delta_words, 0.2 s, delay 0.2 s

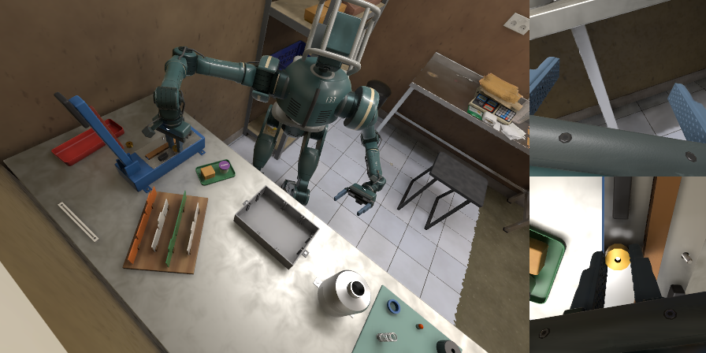R -182 697 575, 0 100 0, -92 0 39, 24. L 527 841 490, -80 7 -60, -52 42 74, 110. Base. Camera 1585, 16 81 57, 98 -19 0

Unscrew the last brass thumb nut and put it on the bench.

R left 1 up 1 away 1 ccw 52 close 23 L right 0 tipaway 0 B500500500
